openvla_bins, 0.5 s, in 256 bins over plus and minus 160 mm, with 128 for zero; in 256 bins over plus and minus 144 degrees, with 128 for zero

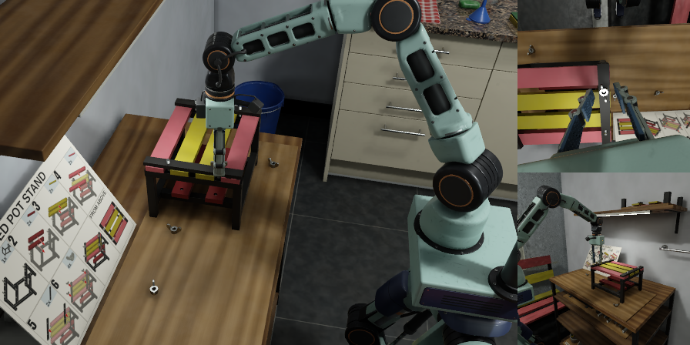R -93 -28 1350, -5 77 63, 6 63 -77, 46. Base. Camera 1064, 5 -77 -64

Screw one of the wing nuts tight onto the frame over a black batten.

128 127 127 130 105 109 85 128 128 128
